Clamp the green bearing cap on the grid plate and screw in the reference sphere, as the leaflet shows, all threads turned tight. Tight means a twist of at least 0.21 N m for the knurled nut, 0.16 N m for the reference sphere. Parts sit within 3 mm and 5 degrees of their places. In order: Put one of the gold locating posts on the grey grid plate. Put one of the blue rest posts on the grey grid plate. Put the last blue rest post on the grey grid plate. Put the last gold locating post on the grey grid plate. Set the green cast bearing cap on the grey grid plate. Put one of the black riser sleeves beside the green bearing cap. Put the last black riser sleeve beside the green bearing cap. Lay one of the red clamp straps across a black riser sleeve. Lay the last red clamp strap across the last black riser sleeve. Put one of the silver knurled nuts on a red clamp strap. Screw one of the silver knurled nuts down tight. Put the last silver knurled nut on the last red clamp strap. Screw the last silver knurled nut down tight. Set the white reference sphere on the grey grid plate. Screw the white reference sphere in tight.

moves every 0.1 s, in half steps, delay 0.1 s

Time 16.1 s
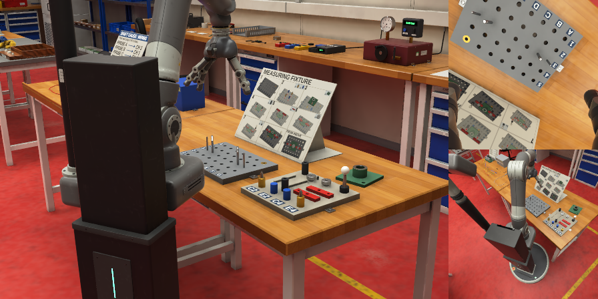C519 R501604726500600500411500545152t500409676i530624657m500589678r470624657e472512634

R507502484t500510499m500490499
R507504478t500508499m500490499
R511508467t500507500m500489500
R516510454t500506500m500488500
R522512439t500507500m500487500
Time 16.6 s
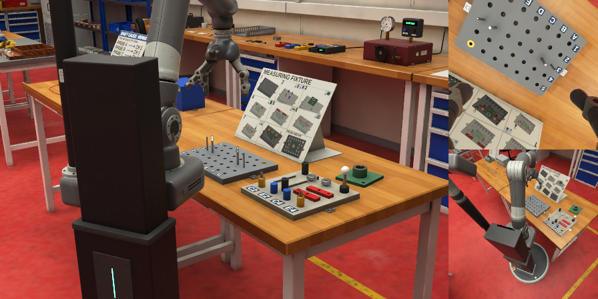C519 R503606719500600500411500545120t500425676i530625657m500568678r470625657e471510628

R525514428t500507500m500488500
R527518424t500508499m500488500
R529520420t500508499m500488500
R527520421t500509500m500488500
R527520421t500509500m500488500
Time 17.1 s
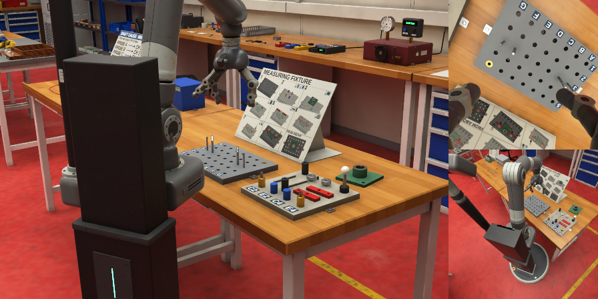C519 R510610701500600500411500545093t500435676i530625657m500551678r470625657e468507618

R527522421t500510500m500488500
R527526421t500510500m500490500
R527528421t500510500m500495500
R529528423t500512500m500497500
R527532424t500512500m500498500
